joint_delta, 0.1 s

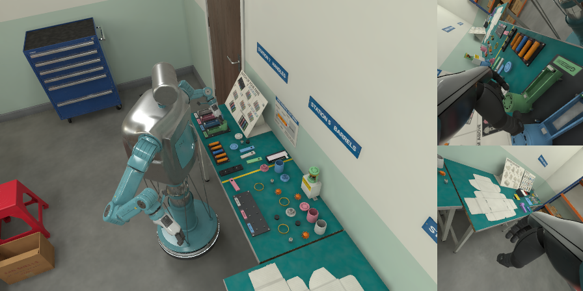R joints -22 50 63 132 59 -101 23, 287 -521 330, 1 0 -100, 91 -42 1, 38, tips 15 20 125, 21 73 125, 4 73 125. L joints -47 20 53 109 88 -72 -99, 150 491 78, 21 16 -96, -65 76 -1, 34, tips 14 -13 112, 16 -81 113, 6 -43 74. Torso joints 398. Base. Camera 740 -1075 1536, -26 65 -71, 95 30 -7

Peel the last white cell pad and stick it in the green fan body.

R500500500500500500500501t500499500 L547520438539438529582504t500503502i499498502m500500500 B500500500
